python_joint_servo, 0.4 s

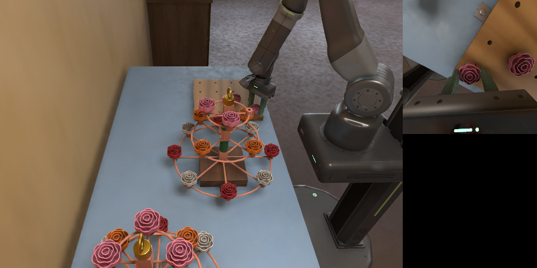R joints 31 43 118 -1 18 -68, 308 -224 43, 0 0 -100, 62 -79 0, 44. Torso joints 467. Base. Camera 571 662 727, -4 -73 -68, -100 4 2
arm.servo_j([0.534, 0.758, 2.061, -0.013, 0.322, -1.189])
arm.gripper.move(0.044)
torso.move(0.467)
base.move(0.000, 0.000, 0.000)

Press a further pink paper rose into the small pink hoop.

arm.servo_j([0.534, 0.759, 2.063, -0.004, 0.314, -1.197])
arm.gripper.move(0.039)
